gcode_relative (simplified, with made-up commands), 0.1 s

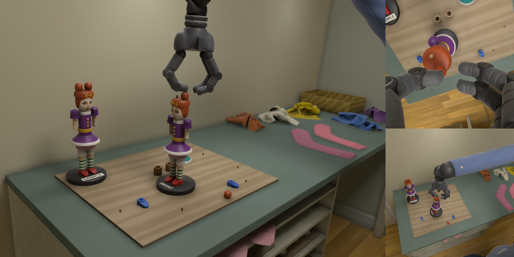R 714 45 300, 1 1 -100, -69 -72 -1, 20, tips 0 -20 155, 15 22 160, -15 22 160. Camera 290 885 488, 42 -86 -30, -89 -46 6

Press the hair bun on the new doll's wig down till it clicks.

G91 G1 X0.4 Y0.3 Z-2.7 A0.0 B0.0 C0.0 S23.5
